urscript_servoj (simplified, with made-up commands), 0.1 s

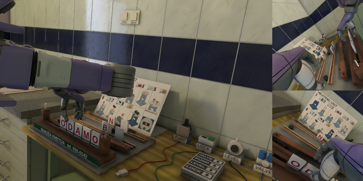R joints 111 25 -97 128 42 -97 105, 430 2 124, 3 0 -100, 100 -3 3, 35, tips 15 21 124, 24 71 126, 6 70 125, -10 41 63. L joints 102 77 -77 95 131 -51 -59, 514 286 191, 15 -26 -95, -48 82 -31, 36, tips 15 -21 124, 24 -72 126, 7 -73 125, -10 -40 66. Torso joints 416. Base. Camera -95 -699 446, 79 58 -21, 61 -79 11
right: servoj([1.9327, 0.4279, -1.6962, 2.2333, 0.7277, -1.6849, 1.8314])
right: rq_move(162)
right: set_thumb([0.015, 0.021, 0.124])
right: set_index([0.024, 0.071, 0.126])
right: set_middle([0.006, 0.070, 0.125])
right: set_ring([-0.010, 0.041, 0.063])
left: servoj([1.7734, 1.3445, -1.3487, 1.6590, 2.2880, -0.8919, -1.0382])
left: rq_move(159)
left: set_thumb([0.015, -0.021, 0.124])
left: set_index([0.024, -0.072, 0.126])
left: set_middle([0.007, -0.073, 0.125])
left: set_ring([-0.010, -0.040, 0.066])
set_torso([0.416])
set_base([0.000, 0.000, 0.0000])

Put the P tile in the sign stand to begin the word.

right: servoj([1.9935, 0.4563, -1.6381, 2.2103, 0.8141, -1.6704, 1.7647])
right: rq_move(158)
right: set_thumb([0.015, 0.020, 0.124])
right: set_index([0.024, 0.072, 0.126])
right: set_middle([0.006, 0.072, 0.125])
right: set_ring([-0.010, 0.041, 0.065])
left: servoj([1.7767, 1.3448, -1.3477, 1.6597, 2.2866, -0.8938, -1.0344])
left: set_thumb([0.015, -0.022, 0.125])
set_torso([0.415])
set_base([0.000, 0.000, 0.0001])
